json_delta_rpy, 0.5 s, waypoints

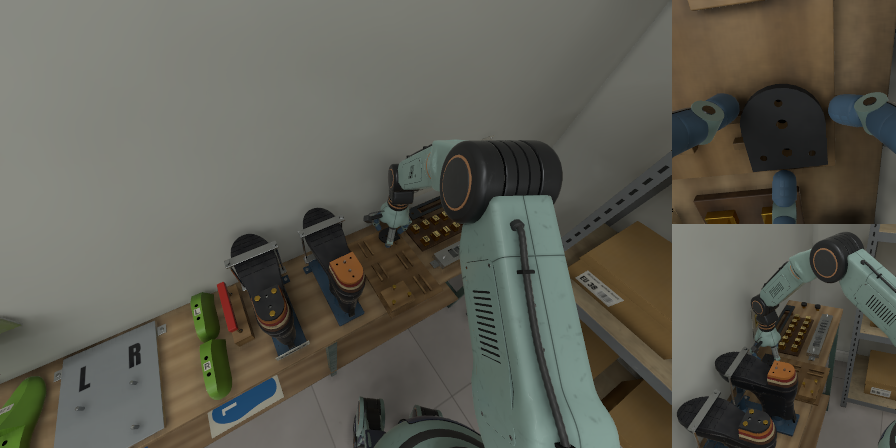R 555 115 809, -1 0 -100, 100 -5 -1, 65, tips 0 -41 147, 35 20 147, -35 20 146. Base. Camera 45 221 1519, 59 9 -80, 14 -99 0

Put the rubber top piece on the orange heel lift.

{"arm": {"position": {"x": -0.1, "y": 0.0, "z": 1.8}, "grip": 0.29, "thumb": {"thumb_x": 0.0, "thumb_y": 11.4, "thumb_z": -1.7}, "index": {"index_x": -10.5, "index_y": -6.7, "index_z": -1.8}, "middle": {"middle_x": 10.0, "middle_y": -6.0, "middle_z": -1.8}}, "base": {"forward": -0.2, "left": -0.1, "turn_left": 0.0}}
